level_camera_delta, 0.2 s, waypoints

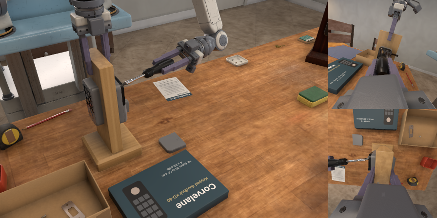R -165 365 664, 1 100 -1, -86 0 -52, 35. L -11 421 771, -73 2 -68, -64 -34 69, 29. Camera 649, 0 60 80, 100 1 0

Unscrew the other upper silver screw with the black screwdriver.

R500507503501500501490 L497499499465499467490
